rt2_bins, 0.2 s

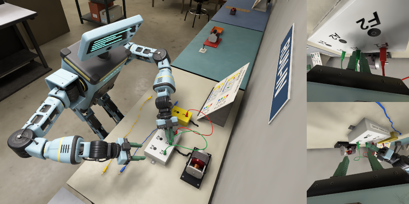R 573 -312 134, 62 62 -49, -70 71 1, 56. L 655 -144 71, 52 -52 -68, 71 70 1, 11. Base. Camera 819 -666 929, -32 61 -72, 87 49 2

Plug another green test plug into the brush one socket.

0 128 128 128 128 128 128 125 128 128 128 128 128 128 185 128 128 128
